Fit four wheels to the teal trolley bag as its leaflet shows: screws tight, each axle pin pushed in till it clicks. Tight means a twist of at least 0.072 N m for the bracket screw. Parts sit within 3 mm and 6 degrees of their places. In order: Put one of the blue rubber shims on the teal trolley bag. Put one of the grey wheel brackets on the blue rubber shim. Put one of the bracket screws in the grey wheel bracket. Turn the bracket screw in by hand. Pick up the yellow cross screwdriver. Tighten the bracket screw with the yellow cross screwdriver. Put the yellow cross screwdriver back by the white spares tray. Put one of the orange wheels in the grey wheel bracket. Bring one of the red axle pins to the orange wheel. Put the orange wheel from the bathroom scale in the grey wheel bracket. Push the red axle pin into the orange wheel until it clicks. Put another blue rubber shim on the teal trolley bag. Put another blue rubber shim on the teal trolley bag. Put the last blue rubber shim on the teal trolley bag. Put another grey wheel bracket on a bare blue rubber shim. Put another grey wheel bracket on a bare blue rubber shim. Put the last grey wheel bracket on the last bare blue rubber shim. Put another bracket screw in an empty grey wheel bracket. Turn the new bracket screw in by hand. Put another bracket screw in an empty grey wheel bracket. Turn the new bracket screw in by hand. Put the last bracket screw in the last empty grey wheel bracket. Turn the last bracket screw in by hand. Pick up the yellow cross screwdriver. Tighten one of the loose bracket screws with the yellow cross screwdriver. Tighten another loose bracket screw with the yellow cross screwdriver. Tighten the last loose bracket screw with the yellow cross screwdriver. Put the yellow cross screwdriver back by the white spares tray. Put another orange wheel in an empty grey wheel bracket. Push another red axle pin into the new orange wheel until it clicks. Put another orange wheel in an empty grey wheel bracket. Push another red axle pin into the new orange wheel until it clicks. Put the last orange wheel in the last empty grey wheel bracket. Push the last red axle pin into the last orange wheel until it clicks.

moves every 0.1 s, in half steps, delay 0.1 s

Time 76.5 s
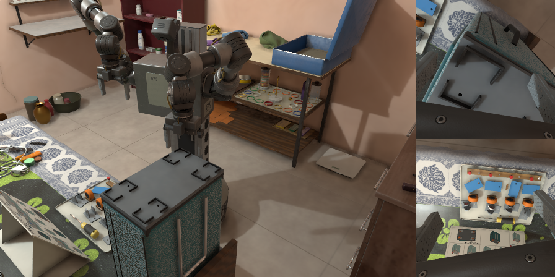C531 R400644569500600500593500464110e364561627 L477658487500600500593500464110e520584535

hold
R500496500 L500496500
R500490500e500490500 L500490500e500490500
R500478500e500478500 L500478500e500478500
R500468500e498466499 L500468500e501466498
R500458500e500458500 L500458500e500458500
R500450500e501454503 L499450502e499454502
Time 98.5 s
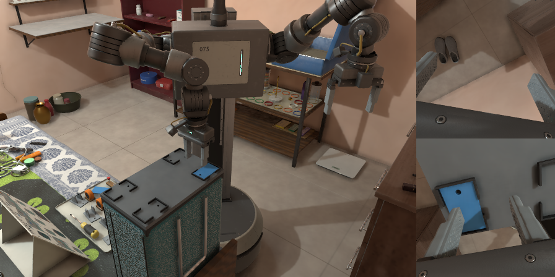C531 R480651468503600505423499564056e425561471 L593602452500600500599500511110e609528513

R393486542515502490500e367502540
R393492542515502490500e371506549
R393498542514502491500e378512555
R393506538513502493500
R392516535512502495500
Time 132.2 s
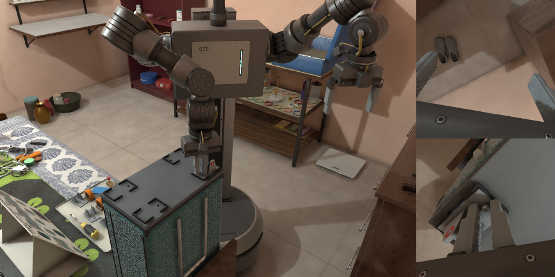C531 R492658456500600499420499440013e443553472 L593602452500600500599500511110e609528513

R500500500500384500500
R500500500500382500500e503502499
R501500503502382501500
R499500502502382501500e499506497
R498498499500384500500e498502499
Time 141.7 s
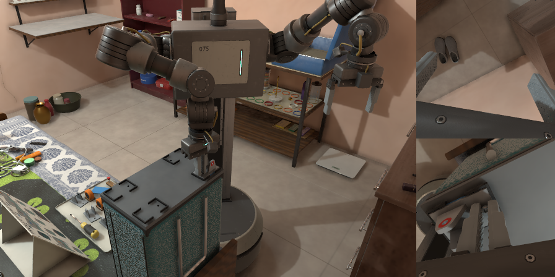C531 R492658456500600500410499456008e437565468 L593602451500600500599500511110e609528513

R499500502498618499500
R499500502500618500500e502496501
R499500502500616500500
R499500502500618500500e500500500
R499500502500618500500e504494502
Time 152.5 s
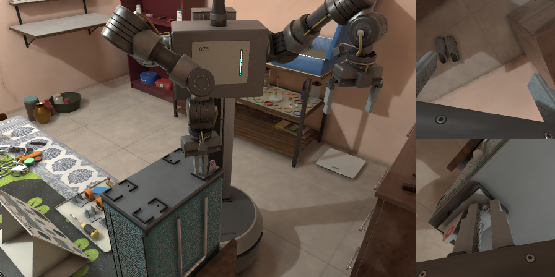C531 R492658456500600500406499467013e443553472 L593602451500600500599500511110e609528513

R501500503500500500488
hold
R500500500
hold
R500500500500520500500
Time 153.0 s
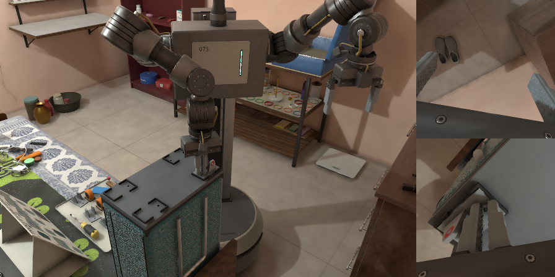C531 R492658456500600500406499467008e443553472 L593602452500600500599500511110e609528513

R500500500500558500500
R500500500498586499500
R500500500498598499500e489514494
R500500500500598500500
R499500502500598500500
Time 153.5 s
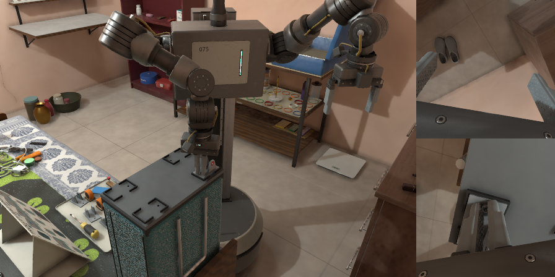C531 R492658456499600499409500542008e441557471 L593602452500600500599500511110e609528513

R499500502500576500500
R499500502500540500500
hold
hold
hold
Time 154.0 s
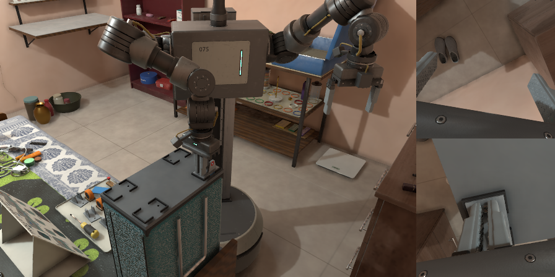C531 R492658456499600499423500564008e440559470 L593602452500600500599500511110e609528513

R500500500500500500537
hold
hold
hold
hold
hold
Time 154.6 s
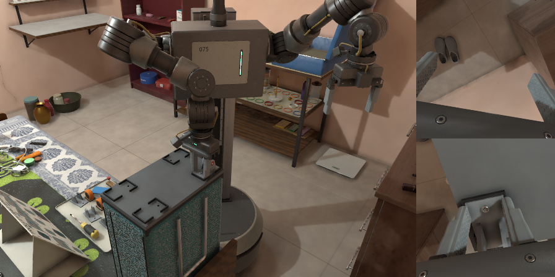C531 R492658456499600499423500564045e440559470 L593602452500600500599500511110e609528513

R499480502e501480507
R499444502
R482428504
R448444508
R414468513501496498500
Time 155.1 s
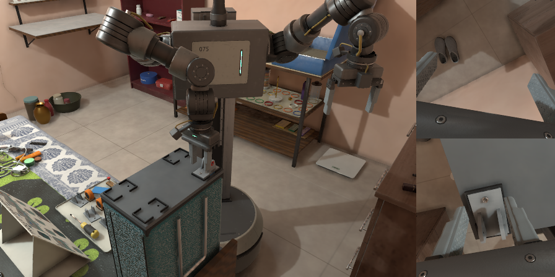C531 R488647457499600499423500564045e434551474 L593602452500600500599500511110e609528513

R391482516502492496500e387484528
R383492519502484492500e379494535
R384500522503474490500e371504542
R387508525503468490500e373516545
R389516524503466490500e377536547
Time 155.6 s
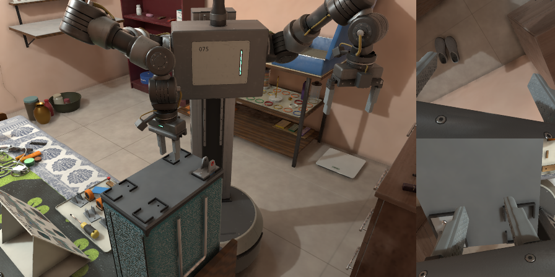C531 R460645462506600501414505550045e404550483 L593602452500600500599500511110e609528513

R387526523502464492500e378554550
R389534524504464493500
R391540525503464495500e404560553
R394546527502464496500e415564552
R399554527501464498500
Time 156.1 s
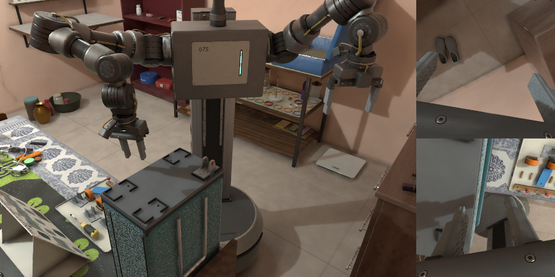C531 R432654468511599506403510521045e376564496 L593602452500600500599500511110e609528513

R401564528503464499500
R407568525502464501500
R411574527503464504500
R416578525503464504500e468554530
R420586527504464505500e477558522
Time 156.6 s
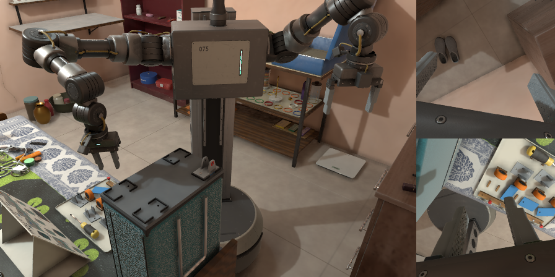C531 R411670474509599511401509493045e364578507 L593602452500600500599500511110e609528513

R425590526505464507500e481556515
R429594526505464507500e494550503
R435598524506464510500e498554495
R439600524508464511500e506560489 Le500500500
R445604523509464512500e513562484
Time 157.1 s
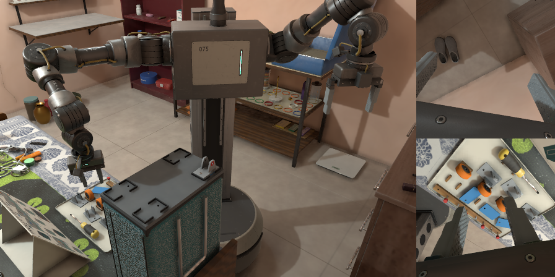C531 R393694480498598517407505463045e363592507 L593602452500600500599500511110e609528513

R450606521509466512500e519562476
R457608520510466515500e531568467
R460610519514466517500e539578466
R469606515514468517500e549582463
R474606515516468517500
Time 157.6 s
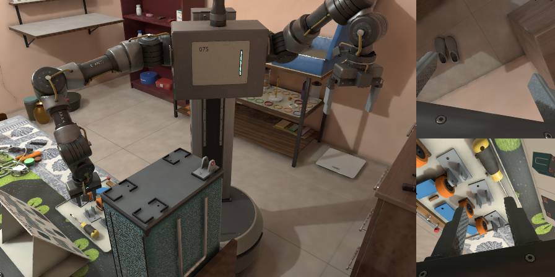C531 R381721486481595525422501438045e372611499 L593602452500600500599500511110e609528513

R481594510514472517500
R488576505511478513500e556574476
R494550503509486509500e539556491
R499522502
hold
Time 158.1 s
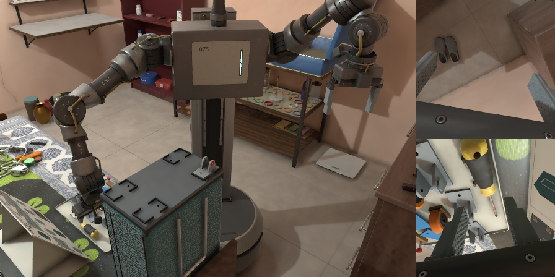C531 R377740488465589530435501424045e384627493 L593602451500600500599500511110e609528513

hold
hold
R498528499
R498556499498500499500
R499568502
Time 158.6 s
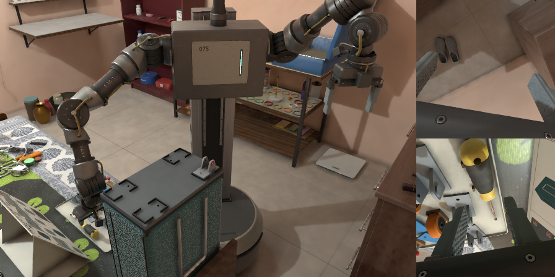C531 R377747488465589530435500424045e386631493 L593602452500600500599500511110e609528513

R500560500
R500546500
R500532500
R500514500
hold
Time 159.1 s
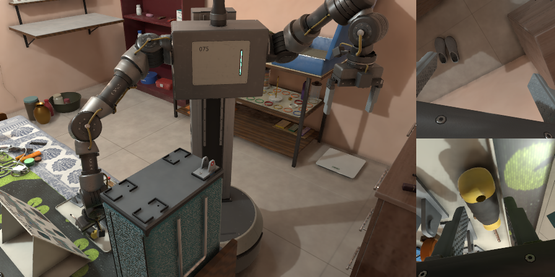C531 R377756488465589530435500424045e393639494 L593602452500600500599500511110e609528513

R500500500
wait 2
R500500500500500500460
R500500500500500500460
R500500500500500500460
R500500500500500500460
hold
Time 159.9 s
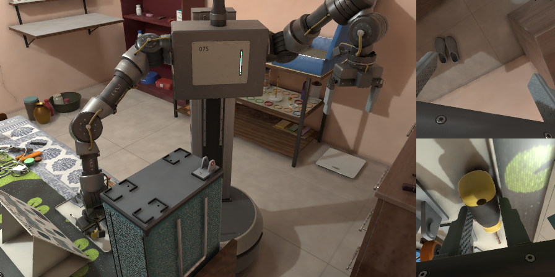C531 R377756488465589529435500424033e393639494 L593602452500600500599500511110e609528513

hold
R500486500
R500464500
R504440500502498496500
R514422499505496487500
R525408495507494479500
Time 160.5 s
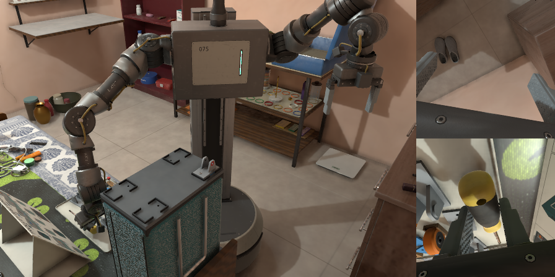C531 R378746488468590529437503423033e385630494 L593602451500600500599500511110e609528513

R532396492508494472500
R536392492508494472500
R538390493506494472500
R541390490506492472500
R544388490504492471500
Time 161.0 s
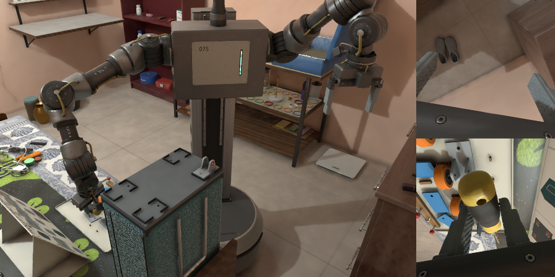C531 R388716485490594532446522419033e372611499 L593602452500600500599500511110e609528513

R547390489504494471500e470438522
R547392489503494470500e475434516
R548392487502494471500e481434515
R551392486500494470500e482438517
R553392485500494470500e485442515
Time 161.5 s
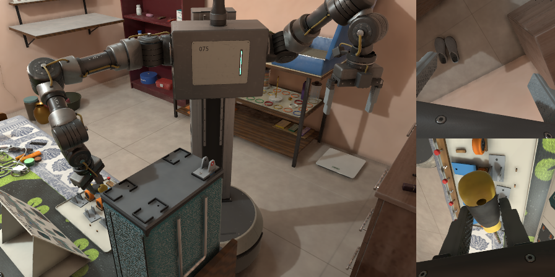C531 R400689482512594533457534416033e365595504 L593602451500600500599500511110e609528513

R556392485498492470500e489448517
R556394485497494471500e489448517
R559396484495494472500e491456518
R562396481495494472500e496462512
R565398480493494471500e496470512
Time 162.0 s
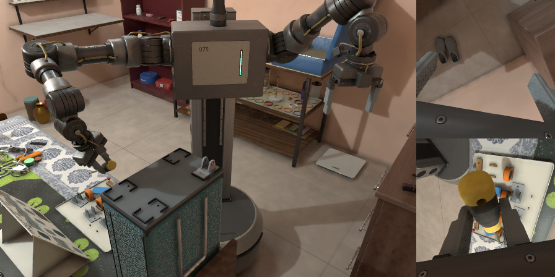C531 R413665478530590530470539413033e363583508 L593602452500600500599500511110e609528513

R568400480493494471500e497464510
R569402481490494472500e500466509
R573404478490496472500e502470505
R573408478487496473500
R577410475487496473500
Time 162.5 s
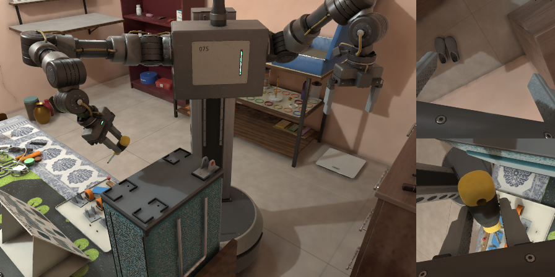C531 R433638472552582523484536408033e363575510 L593602452500600500599500511110e609528513

R582412474486496472500
R587420474485496474500
R592424472483496473500
R598432471483496473500
R601438468481496472500
